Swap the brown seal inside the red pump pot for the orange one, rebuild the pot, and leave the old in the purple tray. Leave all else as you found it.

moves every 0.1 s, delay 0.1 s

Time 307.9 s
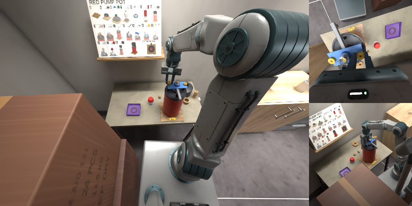C553 R525608374500600500401500514022e543515296 E502554

R500506500
R500506500
R500505500
R500506500
R500504500
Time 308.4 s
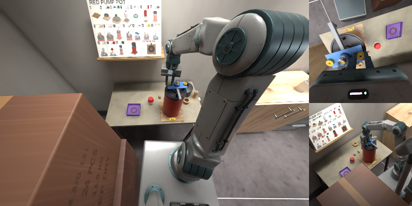C553 R525611374500600500401501514022e543515297 E502554

R500500500
hold
hold
hold
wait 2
R501500500500524500500
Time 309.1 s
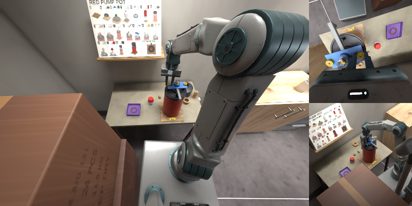C553 R525611374500600500401500514022e543515297 E502554

R501500500500549500500
R500500500500560500500
R500500500500560499500
R500500500500561499500
R501500500500561499500
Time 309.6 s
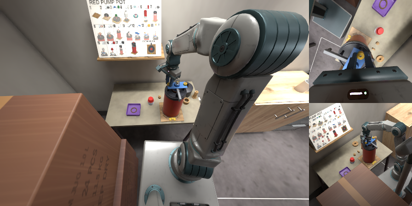C553 R525611374500600500458500591022e541515296 E502554

R501500500500560499500
R501500500500560499500
R501500500499561499500
R501500500499561499500
R500500500500560499500
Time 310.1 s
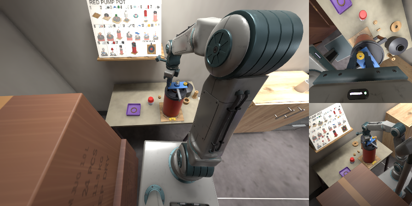C553 R525611374500600500562500578022e538515296 E502554

R500500500500560499500
R500500500500561500500
R501500500500561500500
R501500500500560499500
R500500500500560499500
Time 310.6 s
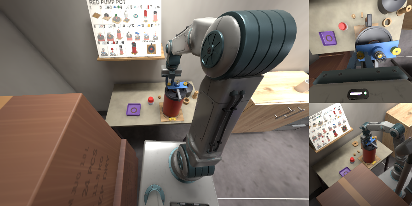C553 R525611374500600500598500481022e536515296 E502554

R500500500500561499500
R501500500500561499500
R501500500500561499500
R500500500500561499500
R500500500500560499500
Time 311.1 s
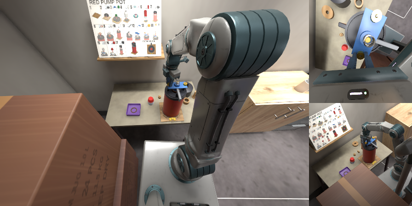C553 R525611374500600500527500404022e533515296 E502554

R500500500500560499500
R500500500500561499500
R500500500500561499500
R501500500500560499500
R501501500500557500510
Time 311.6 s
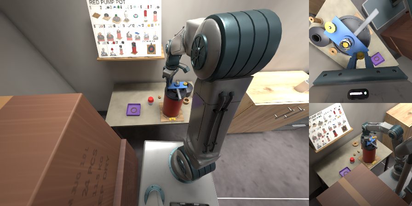C553 R525611374500600500426500432022e531515295 E502554

R500501500500537500507
R500500500
hold
R501500500500496500500
R501500500500476500500
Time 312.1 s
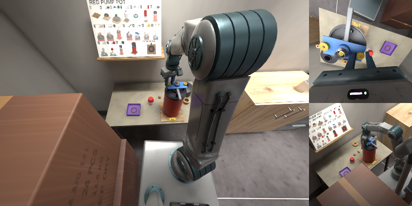C553 R525611374500600500409500458029e530515295 E502554

R500500500500453500500
R499500500500441500500
R500500500500440501500
R500500500500440501500
R500500500500439501500
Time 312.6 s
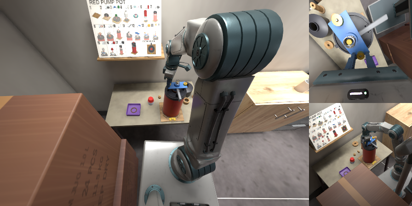C553 R525611374500600500484500401029e532515296 E502554

R500500500500439500500
R500500500500440500500
R500500500500440501500
R501499500500439501500
R501499500500439500500
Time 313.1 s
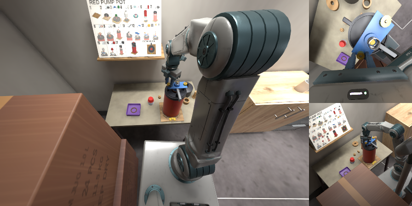C553 R525611374500600500581500441029e535515296 E502554

R500500500500440500500
R499500500500440500500
R500500500500439501500
R501500500500439501500
R501500500500440500500
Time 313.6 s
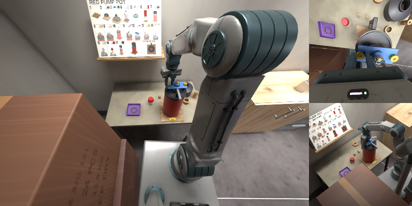C553 R525611374500600500589500546029e537515296 E502554

R500500500500440500500
R499500499500439500500
R500500500500439501500
R500500500500440501500
R500500500500440500500
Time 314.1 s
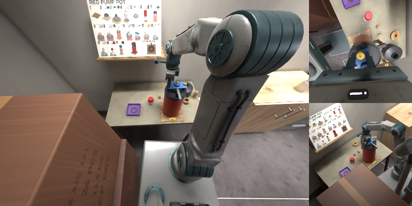C553 R525611374500600500500500600029e540515297 E502554

R500500500501439500500
R500500500501439501500
R500500500500440501500
R500500500500440500500
R500500500500443500488
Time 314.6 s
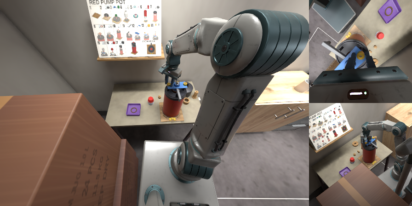C553 R525611374500600500411500545029e543515297 E502554

R501500500500464500500
R500499500500486500500
hold
hold
hold
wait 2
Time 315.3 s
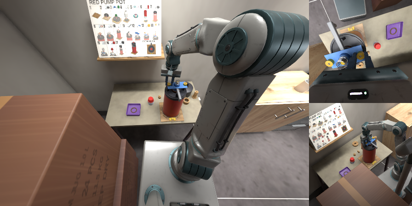C553 R525611374500600500401500514022e544515297 E502554

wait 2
R501498500500525500500
R501498500500549500500
R501499500500560500500
R500499499500560500500
R501499500500561499500
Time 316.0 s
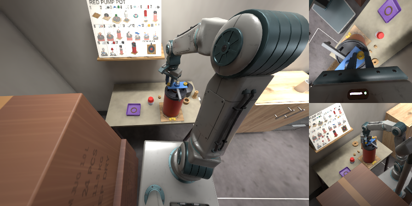C553 R525611374500600500439500580022e542515297 E502554

R501499500500561499500
R501499500500561500500
R501499500500560500500
R500499500499560499500
R500499499499561499500
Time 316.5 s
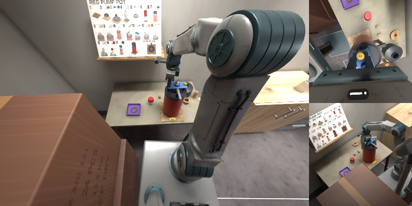C553 R525611374500600500543500590022e539515296 E502554

R501499499500561500500
R501499500500560500500
R501499500499560500500
R500499500499561499500
R500499499500561499500
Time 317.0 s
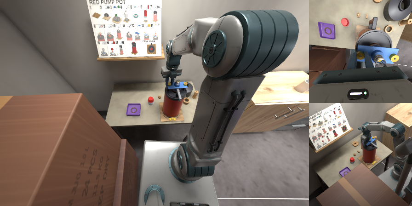C553 R525611374500600500600500502022e536515296 E502554

R501499500500561499500
R501499500500561500500
R501499500500560500500
R500499499500560499500
R500499500499561499500
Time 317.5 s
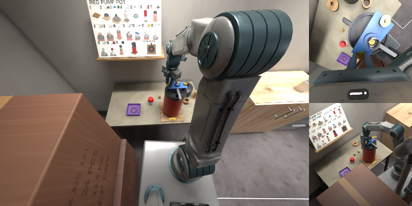C553 R525612374500600500547501412022e534515295 E502554

R501499500499561500500
R501499500500560500500
R501499499500560499500
R500499500500561499500
R501499500500561500500
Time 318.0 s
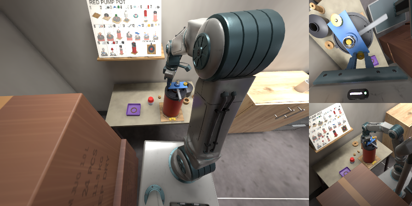C553 R525612374500600500442500418022e532515295 E502554

R501499500500557500510
R501499500500536500507
R500499500500514499500
hold
R499500499500495500500
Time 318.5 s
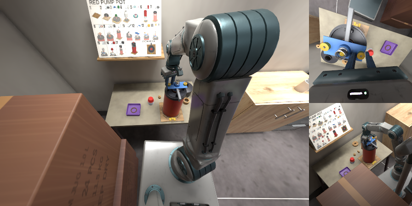C553 R525611374500600500408500460029e530515295 E502554

R500500499500475500500
R501500500500453500500
R501500500500442500500
R500500500500440501500
R500500500500439501500
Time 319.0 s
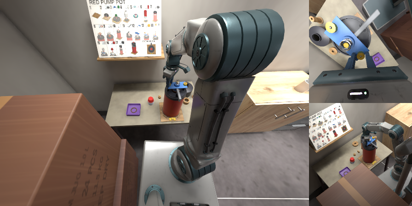C553 R525611374500600500463500407029e532515295 E502554

R500500500500439500500
R500500500500440500500
R500500500500440500500
R500500500500439500500
R500500500500439500500
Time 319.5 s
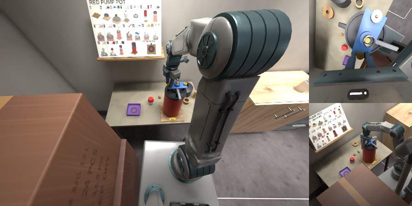C553 R525611374500600500566500425029e535514295 E502554

R500500500500440500500
R500500500500440500500
R500500500500439500500
R500500500500439500500
R500500500500440500500
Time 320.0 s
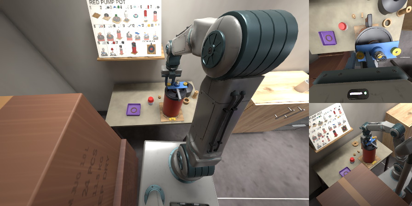C553 R525611374500600501597500525029e537515296 E502554

R500500500500440500500
R500499500500439500500
R500499500500439500500
R500500500500440500500
R500500500500440501500
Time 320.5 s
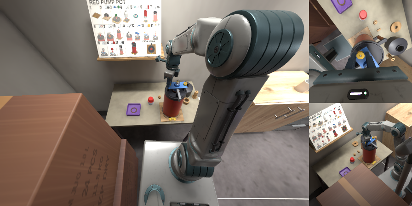C553 R525611374500600500522500598029e539515296 E502554

R500500500500439501500
R501500500500439500500
R500500500500440500500
R500500500500440500500
R500500500501439501500
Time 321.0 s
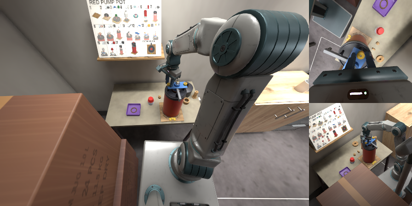C553 R525611374500600500423500564029e542515297 E502554

R500500500501443501488
R500500500500464500500
R500500500500486500500
R501500499500498500500
hold
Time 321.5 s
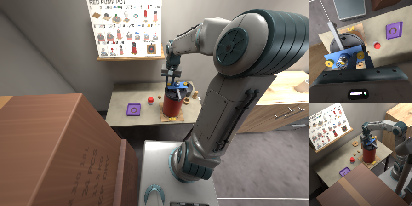C553 R525611374500600500401500514022e544515297 E502554

hold
R501500500500525500500
R501500500500549500500
R500500500499560499500
R501500500499561499500
R501500499500561500500
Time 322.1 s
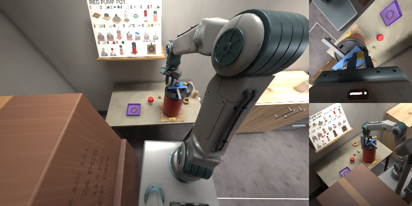C553 R525611374500600500431500572022e542515297 E502554

R501500499500561499500
R500500500499560499500
R501500500499560499500
R501500500499561500500
R501500500499561500500
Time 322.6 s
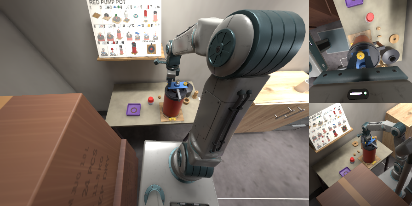C553 R525611374500600500533500594022e539515296 E502554

R500500500499561500500
R500500500499561500500
R501500500499560500500
R501500500500560500500
R501501500500561499500
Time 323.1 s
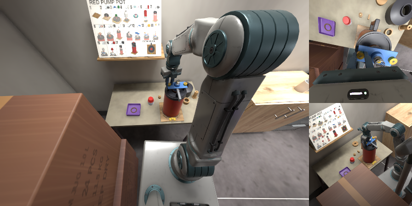C553 R525611374500600500599500513022e537514296 E502554

R501501500499561499500
R501501500499561499500
R501501500500560499500
R501501500500560499500
R501501500500561499500
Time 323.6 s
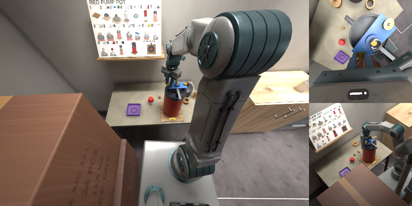C553 R525611374500600500556500417022e534515296 E502554

R501501500500561499500
R501501500500560500500
R501501500500560500500
R501501500499561500500
R501501500499561499500
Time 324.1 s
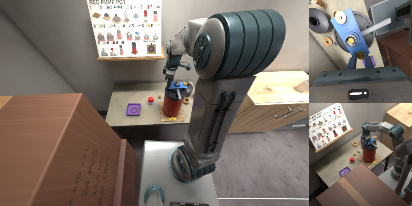C553 R525612374500600500452500412022e532515295 E502554

R501501499500557499510
R501501499500536500507
R500500500500514500500
hold
R499500500500496500500
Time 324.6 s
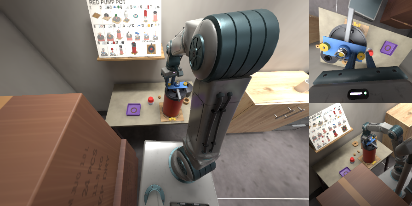C553 R525612374500600500408500460029e530515295 E502554

R500500500500475500500
R501500500500453500500
R500500500500442500500
R500500500500439500500
R500500500500439500500
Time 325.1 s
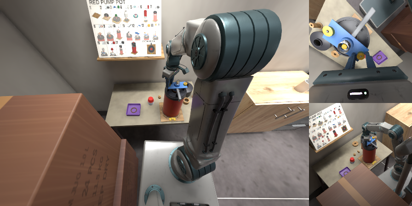C553 R525612374500600500453500412029e532515295 E502554

R500500500500439501500
R500499500500440501500
R500499500500440500500
R500500500500439500500
R500500500500439500500
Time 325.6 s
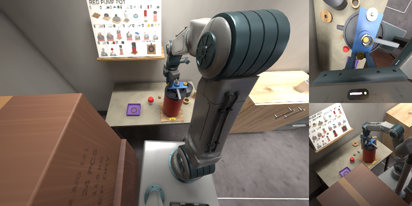C553 R525612374500600500557500418029e534515296 E502554

R501500500500440500500
R500500500500440500500
R500500500500439501500
R500500500500439501500
R500500500500440500500
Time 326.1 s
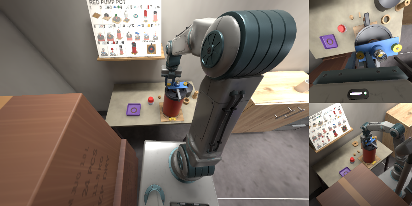C553 R525612374500600500599500514029e537515296 E502554

R500500500500440500500
R500500500500439500500
R500500500500439500500
R500500499500440500500
R500500500500440501500
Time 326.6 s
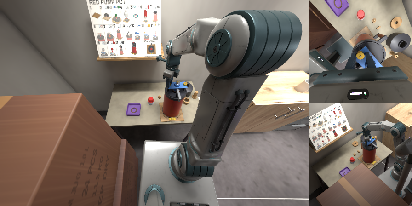C553 R525612374500600500532500595029e539515297 E502554

R500500500500439501500
R500500500501439500500
R500500500501440500500
R500499500500440501500
R500500500500439501500
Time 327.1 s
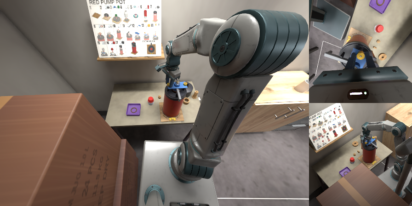C553 R525612374500600500430500572029e542515297 E502554

R500500500500443500488
R500500500501464500500
R501499500500486500500
R501499499500498500500
hold
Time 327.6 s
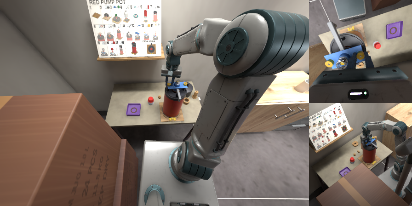C553 R525612374500600500401500514023e544515297 E502554

hold
R500500500500525500500
R500500500500549500500
R500500500500560500500
R501500500500560500500
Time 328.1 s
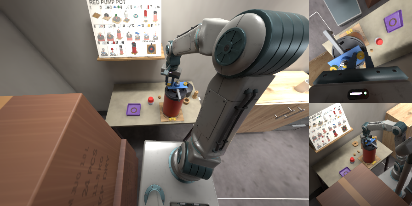C553 R525612374500600500417500556023e542515297 E502554

R501500500500561500500
R501500499499561499500
R501500499499561499500
R500500500499560500500
R500500500500560500500
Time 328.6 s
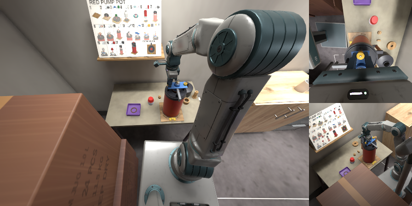C553 R525612374500600500513500599023e540515296 E502554

R501500500499561500500
R501500500499561500500
R501500499499561499500
R501500499500560499500
R501500500500560499500
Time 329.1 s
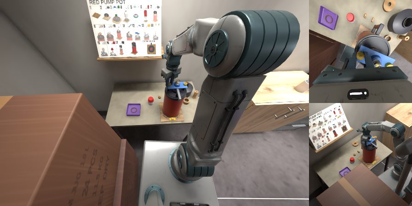C553 R525612374500600500594500534023e537515296 E502554

R501500500500561500500
R501500500500561500500
R500500500499561500500
R500500500499560499500
R501500500500560499500
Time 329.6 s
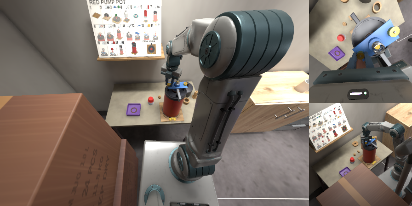C553 R525612374499600500573500431023e534515296 E502554

R501500499500561499500
R501500500500561500500
R501500500500560500500
R501500500500560500500
R501500500500561499500
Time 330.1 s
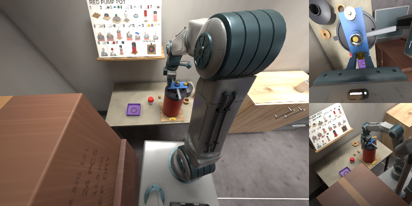C553 R525612374500600500472500404023e532515296 E502554

R501500500500561499500
R501500500500557499510
R501500499500536500507
R500500500500514500500
hold
